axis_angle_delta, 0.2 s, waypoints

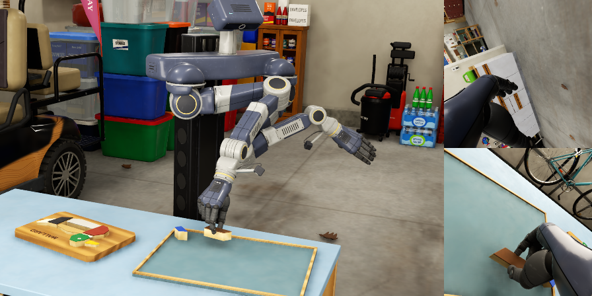R 375 -301 59, 0 0 -100, 37 -93 0, 8, tips 15 30 124, 15 63 125, 7 43 68, -10 40 60, -21 40 55. L 307 410 165, -18 84 -50, -96 -3 29, 96, tips 15 12 123, 21 -106 124, 4 -106 125, -13 -107 122, -28 -104 102. Base. Camera 1587 -1288 706, -75 61 -25, 63 78 3

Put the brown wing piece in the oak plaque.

right position: -0.6 -2.6 1.8; rotation: 0.00 0.01 -1.00 9.0; gripper: 0.0; thumb: 0.1 1.1 -0.3; index: 0.2 -1.0 -0.3; middle: 0.0 0.0 -0.3; ring: 0.0 0.1 -0.3; little: 0.0 0.0 -0.2
left position: 0.0 0.0 0.0; rotation: 0.97 0.23 -0.05 0.1
base: 0.0 0.0 0.0
